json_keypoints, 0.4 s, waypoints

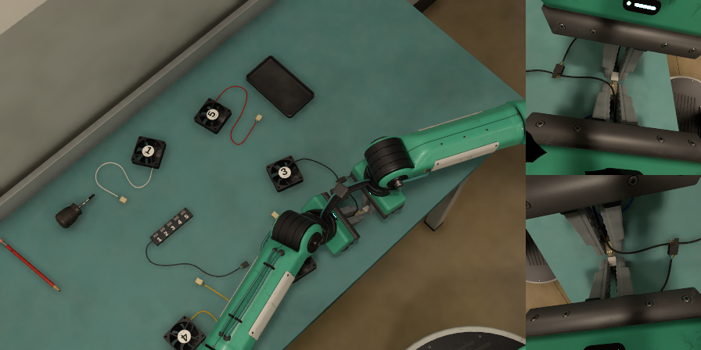R 527 86 13, -1 9 -100, 99 13 0, 9. L 521 121 16, 10 -70 -71, -99 -14 -1, 9. Base. Camera 143 454 1489, 34 -13 -93, -44 -90 -4
{"right": {"points": [528.3, 75.3, 132.8, 512.1, 83.5, 13.3, 541.1, 87.5, 13.2]}, "left": {"points": [508.9, 205.2, 100.5, 507.0, 119.2, 15.5, 536.0, 123.2, 15.9]}, "base": [0.0, 0.0, 0.000]}

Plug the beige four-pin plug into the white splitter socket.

{"right": {"points": [527.8, 75.9, 132.8, 516.3, 84.9, 13.3, 536.2, 87.6, 13.3]}, "left": {"points": [509.6, 200.3, 100.4, 512.2, 114.9, 15.5, 532.0, 117.6, 15.8]}, "base": [0.1, 0.0, 0.000]}
